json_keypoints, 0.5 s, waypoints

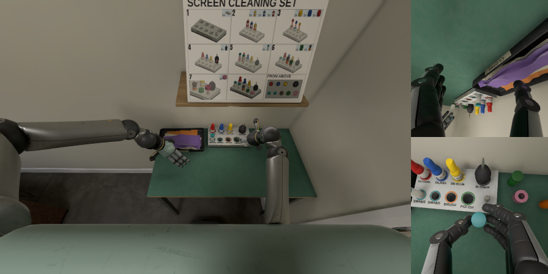R 586 -240 111, 50 7 -87, 15 -99 0, 20, tips 0 -20 145, 23 14 146, 0 18 147, -23 14 146. L 517 150 94, 23 -39 -89, 85 52 -1, 126, tips 0 75 145, 23 -74 147, 0 -74 147, -23 -74 147. Base. Head 0 54. Camera 127 1 784, 58 0 -81, 0 -100 0
{"right": {"points": [526.7, -248.9, 215.3, 583.1, -220.3, 111.4, 589.1, -260.1, 111.5], "thumb": [0.0, -20.1, 144.7], "index": [23.0, 14.4, 145.9], "middle": [0.0, 17.8, 146.9], "ring": [-23.0, 14.1, 145.6]}, "left": {"points": [489.4, 196.9, 200.4, 579.7, 187.8, 93.1, 454.9, 111.8, 94.1], "thumb": [0.0, 75.4, 144.9], "index": [23.0, -73.8, 146.6], "middle": [0.0, -73.8, 146.8], "ring": [-23.0, -73.9, 146.7]}, "base": [0.0, 0.0, 0.000], "head": [0.001, 0.948]}

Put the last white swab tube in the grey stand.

{"right": {"points": [557.9, -169.4, 212.2, 605.5, -130.6, 108.4, 617.0, -153.1, 108.3], "thumb": [0.0, -18.0, 143.7], "index": [23.0, 15.4, 145.9], "middle": [0.0, 12.8, 145.8], "ring": [-23.0, 15.1, 145.6]}, "left": {"points": [489.6, 197.1, 200.3, 579.8, 188.0, 93.0, 455.0, 112.0, 94.1], "thumb": [0.0, 75.0, 145.2], "middle": [0.0, -73.2, 147.2], "ring": [-23.0, -74.0, 146.8]}, "base": [-0.1, 0.0, 0.000]}
